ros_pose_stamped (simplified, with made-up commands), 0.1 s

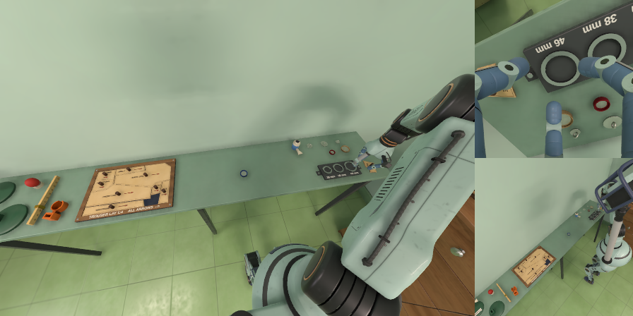R 346 -456 87, 0 1 -100, 81 59 1, 54, tips 0 -35 147, 30 18 147, -31 18 147. Base. Camera 42 197 713, 57 -10 -82, -17 -98 0
pose: {position: {x: 0.3458, y: -0.4565, z: 0.0867}, orientation: {x: -0.455, y: -0.890, z: -0.003, w: 0.001}}
gripper: {position: 0.0545}
thumb: {thumb_x: 0.0000, thumb_y: -0.0353, thumb_z: 0.1467}
index: {index_x: 0.0303, index_y: 0.0176, index_z: 0.1469}
middle: {middle_x: -0.0306, middle_y: 0.0177, middle_z: 0.1467}
base: {forward: 0.0000, left: 0.0000, turn_left: 0.000}

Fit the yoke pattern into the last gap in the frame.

pose: {position: {x: 0.3417, y: -0.5153, z: 0.0857}, orientation: {x: -0.440, y: -0.898, z: -0.004, w: -0.001}}
thumb: {thumb_x: 0.0000, thumb_y: -0.0354, thumb_z: 0.1466}
index: {index_x: 0.0303, index_y: 0.0177, index_z: 0.1469}
middle: {middle_x: -0.0303, middle_y: 0.0181, middle_z: 0.1466}
base: {forward: 0.0000, left: 0.0001, turn_left: 0.000}
